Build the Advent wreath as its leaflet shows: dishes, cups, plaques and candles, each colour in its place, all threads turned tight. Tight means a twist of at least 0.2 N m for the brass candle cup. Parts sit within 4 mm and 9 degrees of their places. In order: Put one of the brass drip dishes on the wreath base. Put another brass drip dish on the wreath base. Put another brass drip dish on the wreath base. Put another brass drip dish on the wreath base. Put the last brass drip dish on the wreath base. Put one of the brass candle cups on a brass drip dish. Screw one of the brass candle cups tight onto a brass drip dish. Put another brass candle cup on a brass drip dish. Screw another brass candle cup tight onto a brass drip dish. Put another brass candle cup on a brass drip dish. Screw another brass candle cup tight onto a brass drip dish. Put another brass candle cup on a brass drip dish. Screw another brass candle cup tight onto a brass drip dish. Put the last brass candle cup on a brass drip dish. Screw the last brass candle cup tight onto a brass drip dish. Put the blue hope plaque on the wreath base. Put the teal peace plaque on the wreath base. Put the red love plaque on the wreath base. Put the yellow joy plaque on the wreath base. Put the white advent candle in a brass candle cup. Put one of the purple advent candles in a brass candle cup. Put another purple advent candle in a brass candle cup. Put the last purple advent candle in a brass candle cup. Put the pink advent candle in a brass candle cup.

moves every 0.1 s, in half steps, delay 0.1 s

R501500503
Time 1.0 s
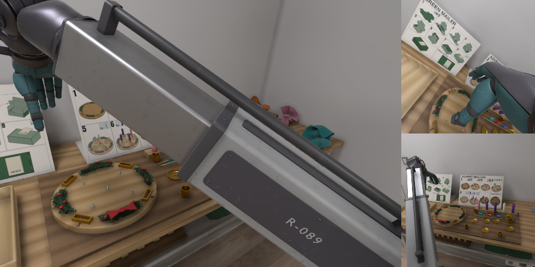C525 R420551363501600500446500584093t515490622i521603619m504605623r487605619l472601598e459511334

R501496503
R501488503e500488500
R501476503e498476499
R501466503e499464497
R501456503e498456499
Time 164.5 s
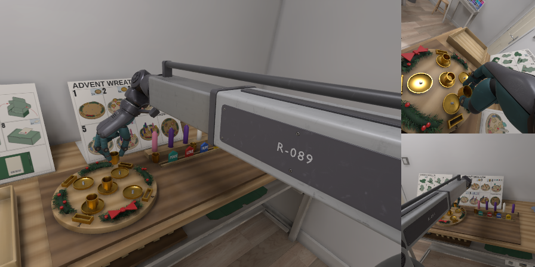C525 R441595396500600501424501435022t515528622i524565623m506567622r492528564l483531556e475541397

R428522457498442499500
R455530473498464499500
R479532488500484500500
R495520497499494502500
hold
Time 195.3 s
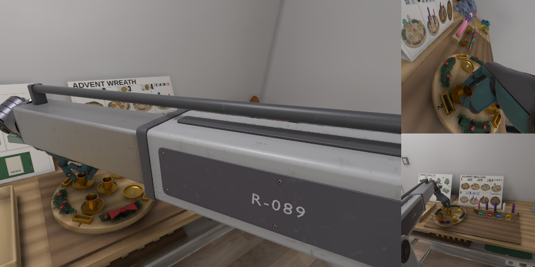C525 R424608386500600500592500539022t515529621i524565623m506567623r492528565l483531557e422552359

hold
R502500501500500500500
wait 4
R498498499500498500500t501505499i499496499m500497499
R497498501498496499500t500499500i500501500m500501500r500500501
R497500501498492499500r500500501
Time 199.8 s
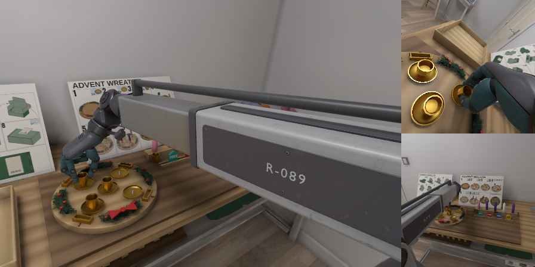C525 R425608386500600500415500447022t515529622i524565623m506566623r491531578l482532570e463552386

Rt505537480i497479493m499479490r500499496l502499496
Rt505537480r500499496l501500496
R499498502500504500500t505536481m501480491r500499496l501500496
R500500500500524500500t505535482i496480494m503482492r500499496l501499496
R500502500500544500500t503531485i496482494m504485493r500499496l501500496
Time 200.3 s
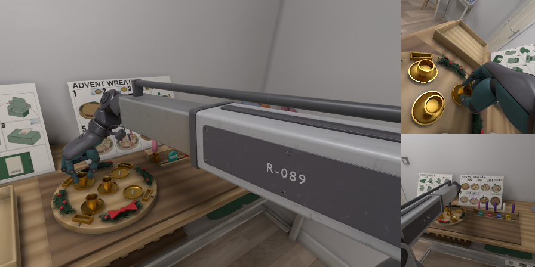C525 R425608386500600500414500448019t515530621i525564623m502564622r492529572l483531563e463552386

R500504500500554500500t502528487i497484495m503487494r500499496
R500504500500556500500t502525490i497486496m501488495r500499496l500500498
R503504499500556500500t503523491i497488497m500489496r500500496l500500498
R503504499500554500500t504523491i497489497
R500504500500554500500t504522492r500500497
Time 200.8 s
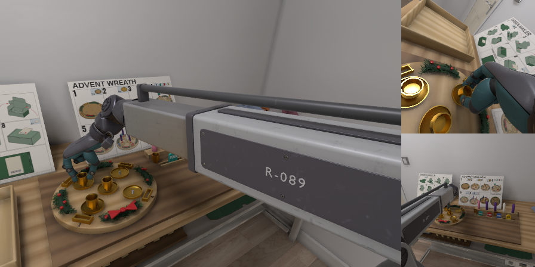C525 R425608385500600499400500492020t514529622i524564623m506565623r492528567l484531558e469552374

R500506500500556500500t505526489i497486496m500486494r500500497
R500506500500556500500t505530486i497484495m500484493
R500504500500556500500t506532485i497483495m499483493r500501498
R501504498500554500500t507534483i497481494m499482492
R501504498500554500500t507535482m499481491r500501498
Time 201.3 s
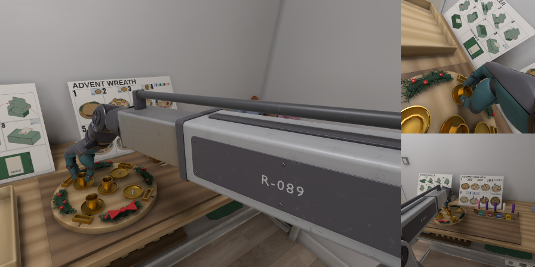C525 R425608385500600499409500542020t513530621i524564623m506565623r492528565l484531556e469552361

R500506500500556500500t507534483
R500506500500556500500m501481492
R500504500501556498500t507533484
R500504500501556498500t508531486i497483495m501482493
R500506500498556499500t509528487i496484495m499483493
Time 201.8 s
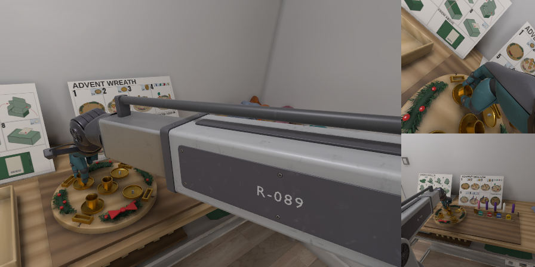C525 R425608385500600500442500581020t512530621i525564623m506566623r492529564l483531556e463552351

R500506500498556499500t510526489i496486496m499484494
R500504500498556499500t510524490i496487496m499485494
R500504500498556499500t511523491m500486494
R500506500498558499500t512522492i497488497m500485494
R502506501498556499500m499484494
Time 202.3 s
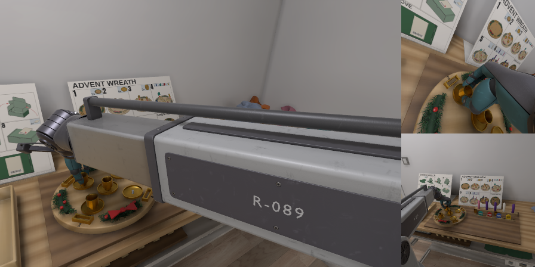C525 R424608385499600500489500599020t510530621i524564623m506568623r492529564l483531556e452552346

R504504500499542497500t508525489i497486496m499479491
R507504500499528497500t507529486i497485495m498477490
R508506498498522499500t502526487i497485495m498475489
R510504499498522499500t502527487m498474489
R502498501500496500500t502527487m502474488
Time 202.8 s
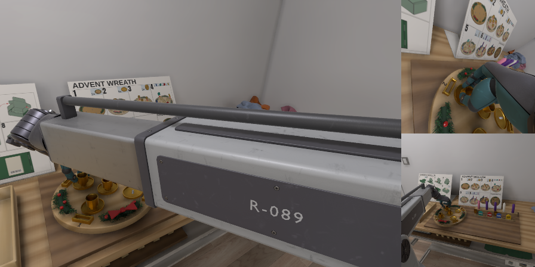C525 R423608386500600500522500598015t519534620i524560622m503569623r492529564l483531556e442552345

Rt502527487
hold
R504498500t501528486i498486495m507475488
hold
R502500501500500500500t500526488i498487496m506478490
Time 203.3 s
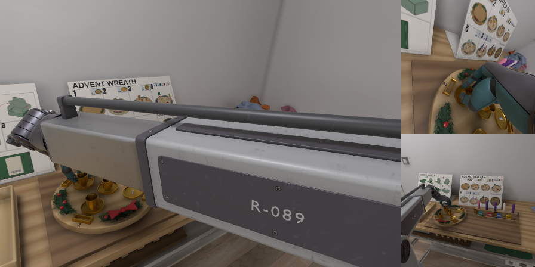C525 R423608386499600500519500598014t518534621i523560622m499567623r492529564l483531556e443552345

R499500502
Rt498527487m502478490
hold
Ri497490497m498479491
hold
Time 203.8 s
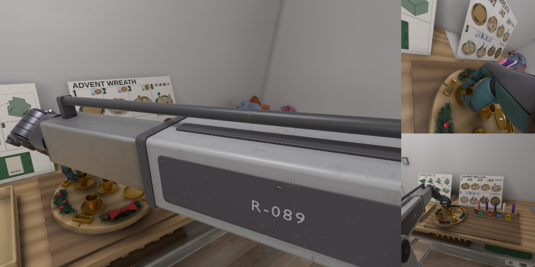C525 R422608386499600501519499598014t517534621i524557621m509568624r492529564l483531556e442552346

Rt500525488i498492497
R504500500498496499500t500513496i500496499m499490497r500500499
R507498500499488497500t501500500i501500500m501500500r500500501l499500500
R507498500499484497500t500499500m501500500r499500500l499500500
R504500500498486499500i500500499m501500500r500500499l501500500
R504496500500492500500t499499499i499500499m501500499r500500499l501500500
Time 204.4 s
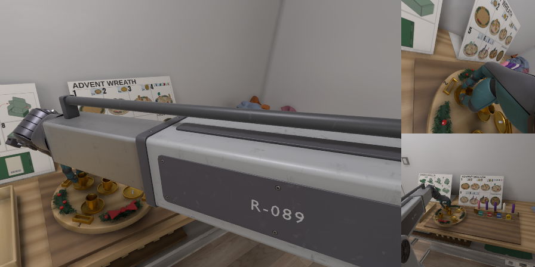C525 R423608386500600500512500599017t518532621i524559622m509570624r492529565l483531556e444552345

R504488500500498500500t499499499i499500499m501501499
R503480502500504500500t498495500i499504500m500504499r500500501l500500502
R502476501500510500500t498489501i500511501m499507499r500500505l500499505
R506468506500516500500t498487501i500517501m498508500r499502509l499500507
R516462517500520500500t499492501i500512501m498504500l499501510
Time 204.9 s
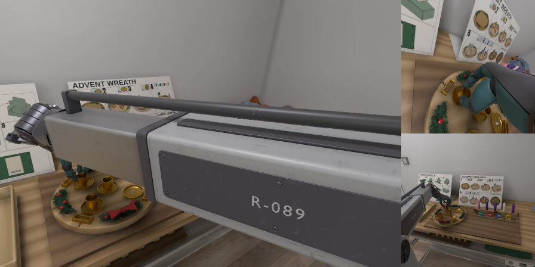C525 R423604386500600500512500599028t516527621i524565622m509574623r492528566l483531558e444549345

R537468536500522500500i500505500m498500500r499501505l500501508
R558480558500524500500m499498500r500501503l500501503
R577492577498528499500i500499500m499498500r500501503l500501502
R588498586498530499500r500501503l500501502
R592500591500530500500l500501504
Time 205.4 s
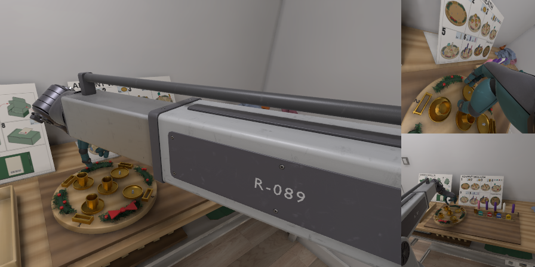C525 R435598397500600500534500594043t515518622i524577623m507577623r491531576l482531567e449543356

R592500591501532498500
R594500592501532498500
R594500592501532498500
R583512583500528500500
R566530565500522500500
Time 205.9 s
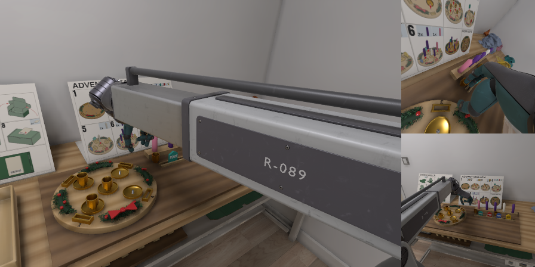C525 R460598421500600500560500580043t515519622i524576623m506576623r491531579l482532570e464543379

R541542541501514498500
R518544520501508498500
R506530506
R502514501
hold
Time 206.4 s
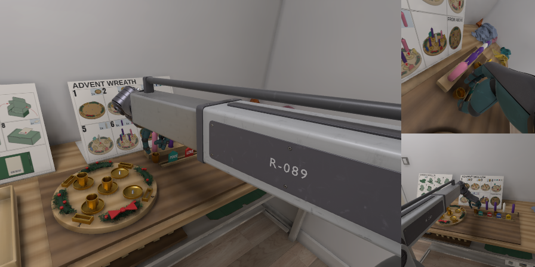C525 R470607431500600499569500572043t515519622i524576623m506576623r491531579l482532570e469551390

R500500500
hold
hold
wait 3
R501516505t500504500i500496500m500496500
R500530507t500509498i500495500m500495499r500500498
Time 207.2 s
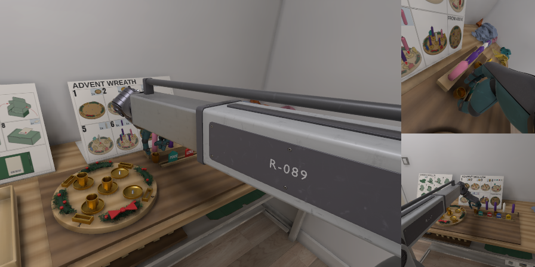C525 R470608431500600500569500572043t515519622i524576623m506576623r491531579l482532570e469552390

R500530507502500501500t500501500i500499500m500498500r500500499
R501524503t500503499i500497499m500497499
Rt500498501i500501500m500500501
R500504500i500499500m500500501
Ri500501500m500501500
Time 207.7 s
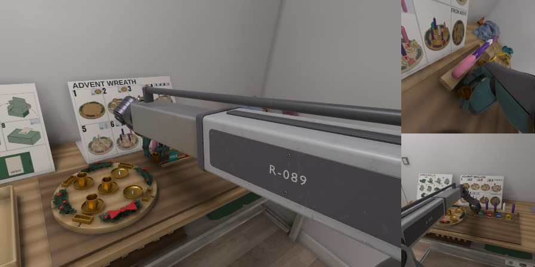C525 R470614431500600500569500572035t515523622i524573623m506572623r491532578l482532570e469557390

hold
Rt500502500i500499500m500496499
Rt500506500i500495500m500494500
Ri500492500m500491500
Rt500505500i500491500m500495500
Rt500500499i500496500m500501500
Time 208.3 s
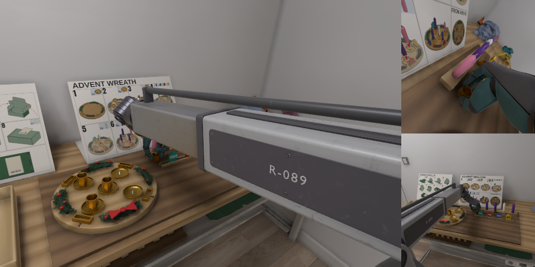C525 R470614431500600500569500572025t515526622i524567623m506566623r491532578l482532570e469557390

Rt500504499i500501500m500498499
Rt501509497i499500499m500496498r500499498l501500499
Rt501511497i499498499m500494498r500499496l501499496
Rt501508498m500495499
Rt500508498i500496499r500499496l501499496
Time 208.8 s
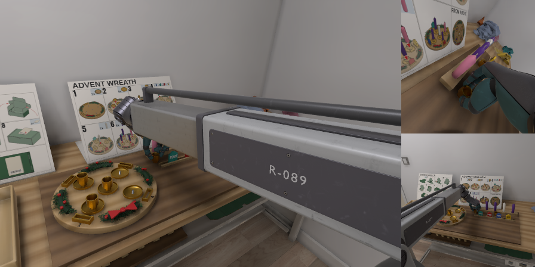C525 R470614431500600500569500572024t515528622i523566623m507566623r491531576l482532567e469557390

Rm499494498r500499496l501500496
R502498501t500509498r500499496
R502492501r500499496l501500496
R501484503r500499496l501500496
R502466501497498501500
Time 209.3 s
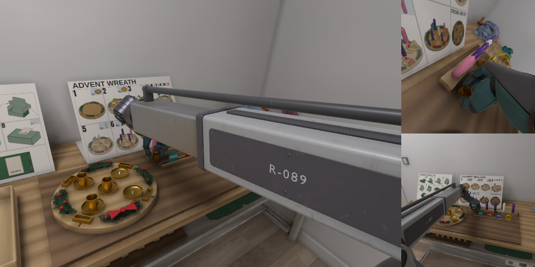C525 R470613431500600500569500572023t515527622i524566622m506566623r492529571l483531561e469557390

R502448497497492501500t501510497r500499496l500500497
R499440486500468500500t501511497i499496500m500494498r500500496
R497442475502440501500t501512497m500493498r500500496l500500498
R497466463502420501500i499495499r500500496
R495486457500408500500
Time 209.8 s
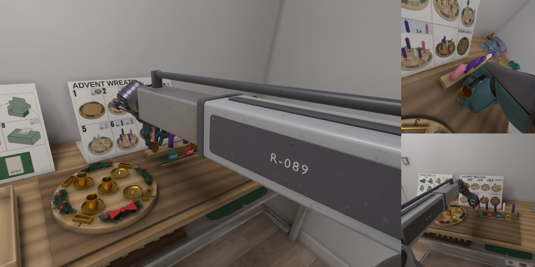C525 R469599427500600500543501590023t515528622i524566623m506566623r492529566l483531557e475546384

R496498456500402500500
R496500456502398501500
R496498456502400501500
R496498456501400503500
R497498458499402502500
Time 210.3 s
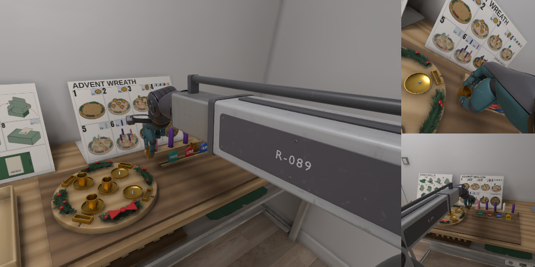C525 R468598415501600500454501589023t515528622i524566623m506566623r492528564l483531556e496544372

R496498460499400502500
R496500460499400502500
R494500459499398502500
R494498459499398502500
R493498458497398501500
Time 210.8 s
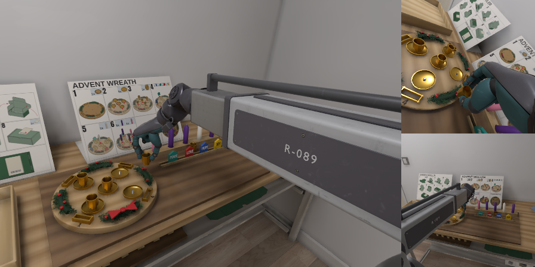C525 R466598403501600501401501517023t515528622i524566623m506566623r492528564l483531556e506543379

R494498459497400501500
R494500459497400501500
R494500459497400498500
R493500458497398498500
R493500458498398499500
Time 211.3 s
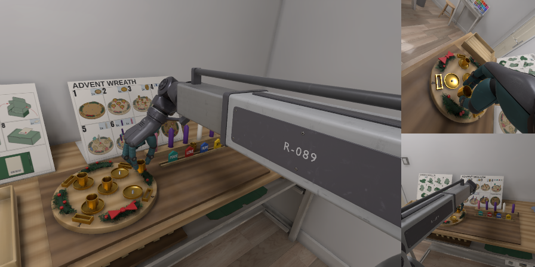C525 R465597392500600501428501431023t515528622i524566623m506566623r492528564l483531556e497543391

R493500458498402499500
R494504464498412496500
R494510468498424496500
R495522478498446499500t500512496
R498530487498468499500
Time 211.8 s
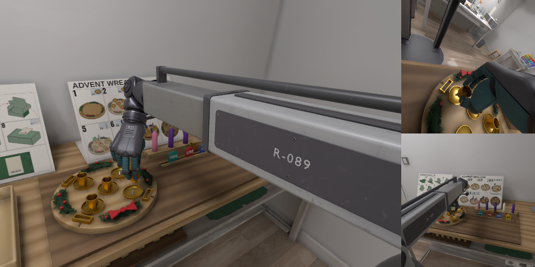C525 R463599381499600500500500400023t515528622i524566623m506566623r492528564l483531556e476544391

R500522496
hold
hold
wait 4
R500502500
R498504499
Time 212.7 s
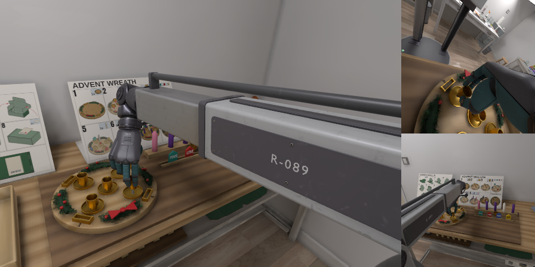C525 R463603380500600500509500400023t515528622i524566623m506566623r492528564l483531556e472548389

R498506499
R500506500
R502506501t500511497m500492497
R502508501
R502508501
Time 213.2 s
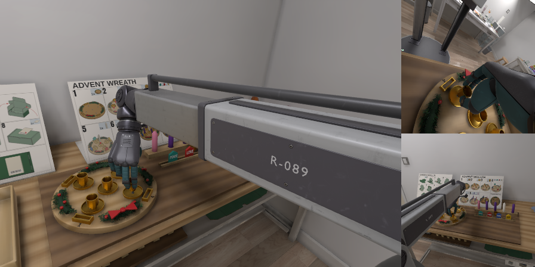C525 R462604380500600500509500400023t515528622i524566623m506566623r492528564l483531556e472549389

R502506501500498500500
R501506503
R501506503
R502508501
R500508500
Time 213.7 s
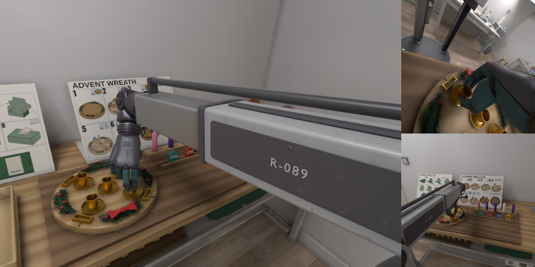C525 R462606380500600500510500400023t514528622i524565622m506566623r492528564l483531556e472551389

hold
R502498501
hold
hold
hold
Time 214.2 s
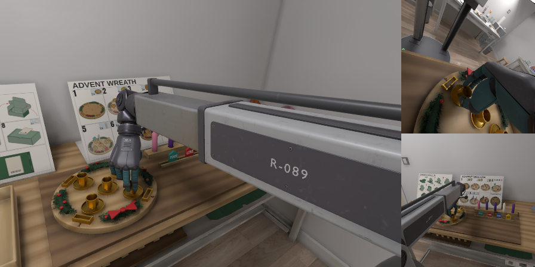C525 R463607380500600500510500400023t514527622i523565622m506565623r492528564l483531556e472551389

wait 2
R500500500500546500500
R500500500500590500500t502512496
R502500501499606502500
R502500501499610502500
R502500501499610502500
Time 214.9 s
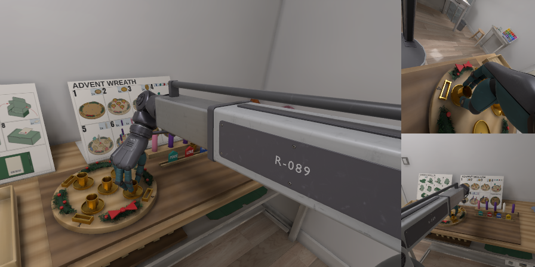C525 R462607380500600500450500414023t514527622i524565622m506565623r492528564l483531556e485551387

R502500501499610502500
R502500501502610501500
R500500500502610501500
R501500498502608501500
R503500499502608501500
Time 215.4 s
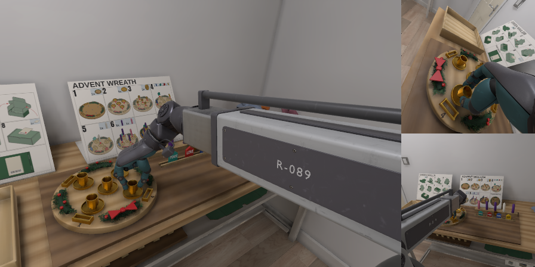C525 R462607380501600499400501497023t514527622i524565622m506566623r492528564l483531556e502551367

R500500500501602503500
R500500500502596501500t503511498m500491497
R500500500500592500500
R498500499500590500500
R498500499501592498500
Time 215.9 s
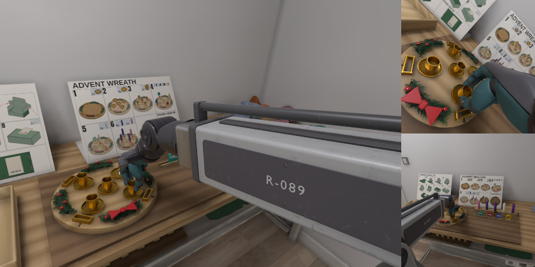C525 R462607380500600499437501578023t514528622i524565622m506566623r492528564l483531556e500550346

R500500500501600498500
R499500502501608498500
R499500502501610498500t504509497m499490496
R499502502501610498500
R499502502501610498500
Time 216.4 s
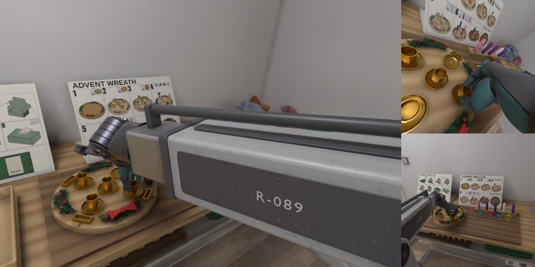C525 R462607380499600499528501596022t515529622i524566623m506567623r492528564l483531556e481550338

R499500502498610499500
R499500502498608499500
R499500502497608498500
R499500502497610498500t501510497i499494499
R501500503497596498500
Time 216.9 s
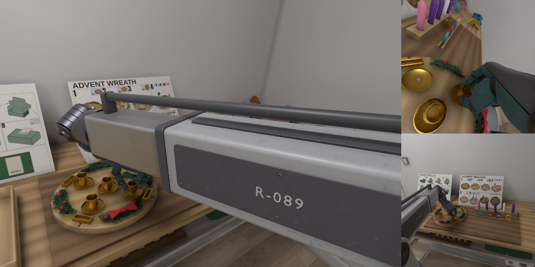C525 R462607380499600501596501527022t516528622i524566623m506566622r492528564l483531556e458551352

R501500503498554499500
R501500503498518499500
hold
hold
R500500500500498500500t500507498i499497499m500495498
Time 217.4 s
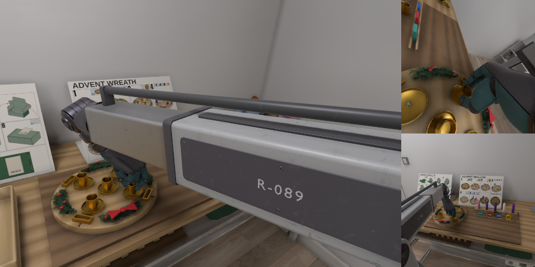C525 R462607380500600500600500493022t516528622i524566623m506565622r492528564l483531556e453551363

R499500502500496500500t500502500i500499500m500499500r500500499
R499500502500494500500t500499500i500501500m500501500r500500501
R499500502499484502500r499500500
R499500502499450502500t500499500i500501500m500500499r500500499
R499500502500414500500t500499500m500501500r500500499
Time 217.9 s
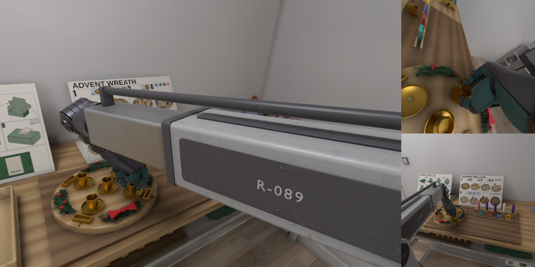C525 R462607380500600500600500504026t516527622i524568623m506568623r492528565l483531556e454551362

R499498502501396498500t500496500i500503500m500503500
R500498500503392499500t500496500i500503500m500503500
R502500501502394501500m500503500
R503500499502394501500r500500502l500500502
R503500499502392501500r500500503l500500505
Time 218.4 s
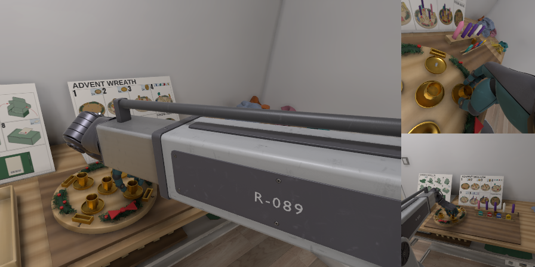C525 R462607380500600499554501584033t516523622i524571623m505572623r492528565l483531556e467551343

R504498500502394501500i500501500m501500500r499502509l499500510
R504498500502394501500t499500500l500500506
R504500500502394501500r500501504l500501508
R505500503501402503500r500501503l500501506
R504498505501410503500r500501503
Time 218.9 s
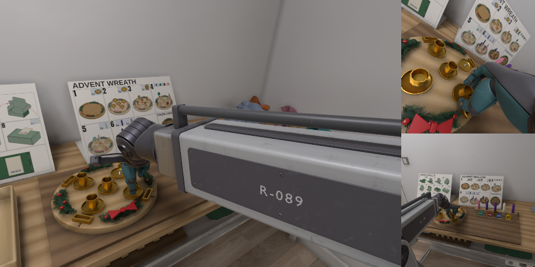C525 R462607379502600499460501592034t515523622i524572623m506572623r492530574l482531566e492550339

R504498505501410503500r500501503
R504500505501410503500l500501502
R503500507499410502500
R501500505499402502500
R501498505499396502500
